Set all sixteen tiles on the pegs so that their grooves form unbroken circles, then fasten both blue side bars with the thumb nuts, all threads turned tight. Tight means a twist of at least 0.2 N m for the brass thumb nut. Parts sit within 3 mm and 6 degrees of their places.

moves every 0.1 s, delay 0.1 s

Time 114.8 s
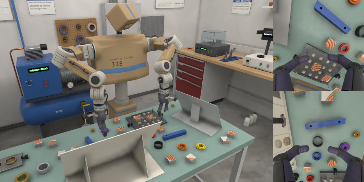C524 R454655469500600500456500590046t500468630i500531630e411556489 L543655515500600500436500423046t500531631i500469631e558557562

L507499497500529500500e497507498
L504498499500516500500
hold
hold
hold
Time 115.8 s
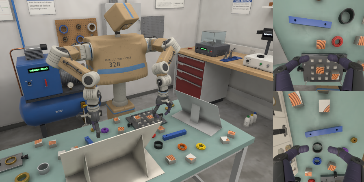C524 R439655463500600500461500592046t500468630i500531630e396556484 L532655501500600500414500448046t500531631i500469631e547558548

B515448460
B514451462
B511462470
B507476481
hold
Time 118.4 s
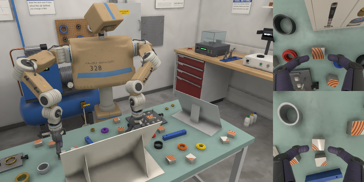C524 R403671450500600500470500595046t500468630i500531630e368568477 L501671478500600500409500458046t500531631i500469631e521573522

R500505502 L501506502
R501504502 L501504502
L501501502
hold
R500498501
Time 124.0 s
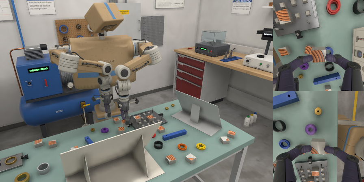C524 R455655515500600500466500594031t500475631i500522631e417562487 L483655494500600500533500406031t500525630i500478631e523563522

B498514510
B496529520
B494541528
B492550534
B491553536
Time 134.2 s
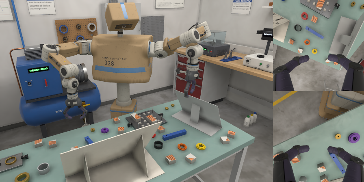C524 R401655508500600500600500495045t500469630i500531631e371562543 L562610480500600501561500579046t500532631i500469631e588534530

B499500430
B499500435
B499500443
B499501451
B500501459
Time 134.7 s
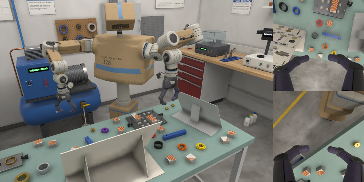C524 R385655525500600499597500475045t500469630i500531631e362562568 L537610465500600500576500565046t500532631i500469631e570534506

B500500467
B500500476
B500500486
hold
hold
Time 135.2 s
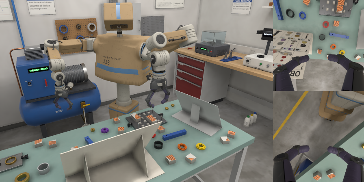C524 R380655532500600500594500467045t500469630i500531631e360562577 L527610461500600500581500559046t500532631i500469631e563534499

hold
hold
hold
L512508501
L525519499
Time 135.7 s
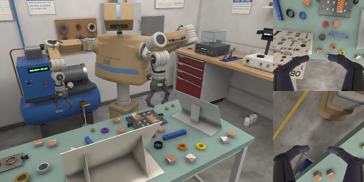C524 R380655532500600500595500467045t500469630i500531631e360562577 L529611460500600500581500559046t500532631i500469631e565535499

L538529495
L545534492
L547537490
L548537488499499499500
L548537484
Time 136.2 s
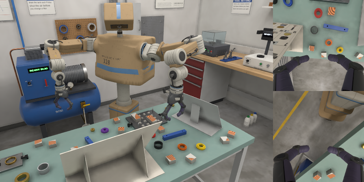C524 R380655532500600500595500467045t500469630i500531631e360562577 L552630455500600501581500559046t500532631i500469631e576548501

L545536482e502526494
L538538480e494528489
L530539479e486525485
L518534481e481522483
L507525485498500500500e481521486
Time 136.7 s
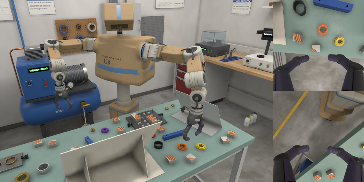C524 R380655532500600500595500467045t500469630i500531631e360562577 L571651445500600501580499560046t500532631i500469631e572561495

L501513493
L500504499
hold
hold
hold
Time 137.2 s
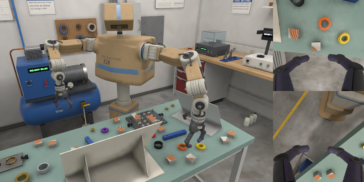C524 R380655532500600500595500467045t500469630i500531631e360562577 L571655442500600500580500560046t500532631i500469631e570565494

hold
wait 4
L498497503
hold
hold
L496511502
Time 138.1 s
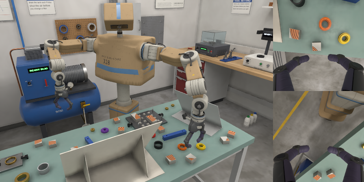C524 R380655532500600500595500467045t500469630i500531631e360562577 L571655443500600500580500560046t500532631i500469631e570564494

L493525501
L493529501
L496526501500501500500
L498520501
L500514502
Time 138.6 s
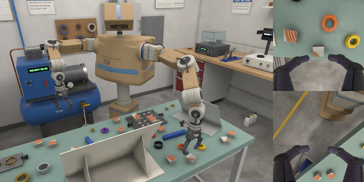C524 R380655532500600500595500467045t500469630i500531631e360562577 L568668442500600501581500559046t500532631i500469631e565572491

L499510502
L500508502
L500505502
L499503502
L499501502
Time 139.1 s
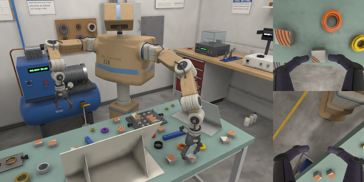C524 R380655532500600500595500467045t500469630i500531631e360562577 L568674442500600500581500559046t500532631i500469631e564575491

hold
hold
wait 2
Lt500496500i500504500
hold
Li500505500
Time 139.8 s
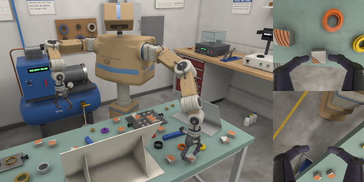C524 R380655532500600500595500467045t500469630i500531631e360562577 L568674442500600500581500559043t500530631i500470631e564575491

Lt500494500i500506500
Li500506500
Li500506500
Lt500502499i500501499
Lt500500498i500505498
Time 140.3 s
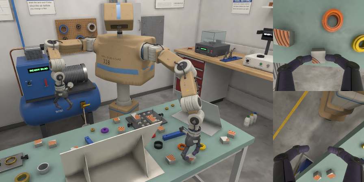C524 R380655532500600500595500467045t500469630i500531631e360562577 L568674442500600500581500559032t500525630i500477631e564575491

Lt500498498i500505497
Lt500496499i500506498
R493499502 L500495502i500507498
R481499503 L500489502t500495498i500508497
R469499503 L499481503t500494498i500509497
R461499504 L498472503t500493497i500510496
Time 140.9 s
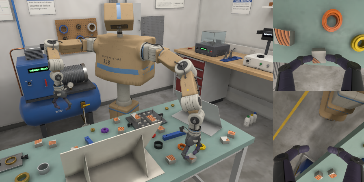C524 R375655532500600500595500467045t500469630i500531631e358562579 L568672442500600500581500559031t500526630i500478631e565573491

R461499504 L492466509500503500500
R468499504500499500500 L481463520500508500500t500492497i500512495
R480498503 L471468531500513500500
R492498502 L463478539501517500500
R498499502 L458489543501520500500
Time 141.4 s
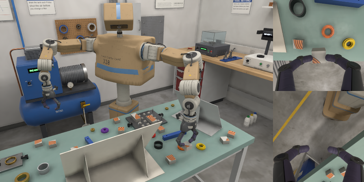C524 R359655533501600500595499468045t500469630i500531631e355562582 L559656451500600499588500547031t500525631i500478631e577565499

L455494545501521500500
L454497542501520500500
L450498540501519500500
L447499533502518501500
L443500526502517501500
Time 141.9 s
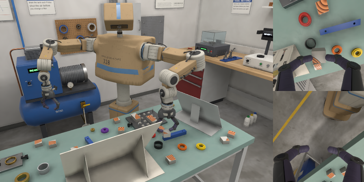C524 R359655533500600500595500468045t500469630i500531631e355562582 L534654471501600499599499513031t500525631i500478631e574564496

L442501517501514501500
L445501509501511500500
L451501506501509500500
L462500504500506501500e461497489
L476499503500504501500
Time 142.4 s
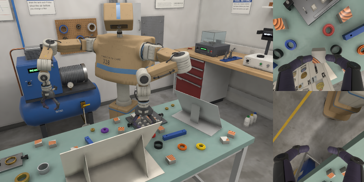C524 R359655533500600500595500468045t500469630i500531631e355562582 L506655476501600500600499490031t500525631i500478631e551563486

L490498502
hold
hold
hold
hold
